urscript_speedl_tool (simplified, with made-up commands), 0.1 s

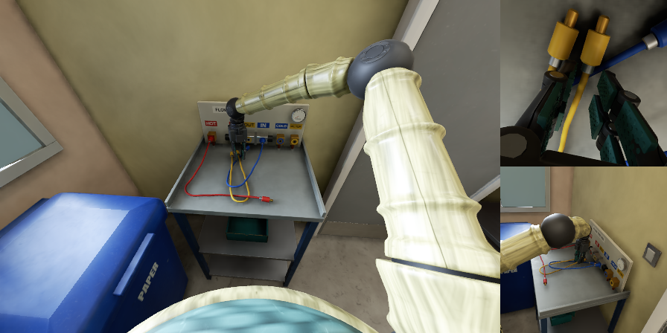R -55 500 680, 2 100 -7, 97 0 23, 26. Base. Head -4 40. Camera 532, 0 65 76, 100 0 0

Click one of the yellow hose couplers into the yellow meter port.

speedl(in_tool([-0.001, 0.001, 0.018, 0.00, 0.00, 0.00]), a=5)
rq_move(196)
set_base([0.000, 0.000, 0.00])
set_head([0.00, 0.00])
